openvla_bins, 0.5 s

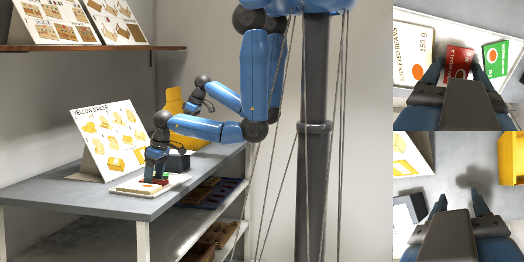R -49 -13 2251, -35 90 27, 33 -16 93, 60. L -157 176 1819, -19 95 24, 40 -15 90, 75. Base. Camera 492, 0 -99 -16

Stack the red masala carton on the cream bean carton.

128 128 128 128 128 128 163 128 128 128 128 128 128 139 128 128 128
